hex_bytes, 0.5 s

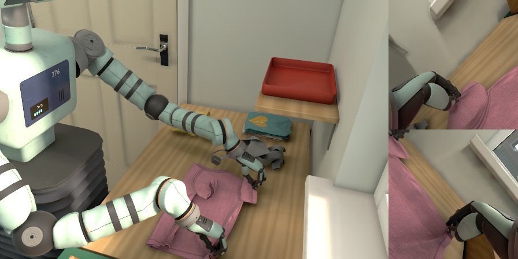R 65 690 550, 12 99 -4, 94 -12 -30, 0, tips 10 38 102, 19 45 104, 4 47 105. L 200 671 781, 12 99 -4, -95 12 30, 0, tips 11 -41 101, 19 -45 105, 3 -47 105. Base. Camera 723, 1 52 86, 100 -2 0

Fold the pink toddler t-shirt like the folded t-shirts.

801741757616807803FFF8008008008057F47F88008008007FB9D96329ED7FC7FDFFF80080080080380C7FD800800800800800800
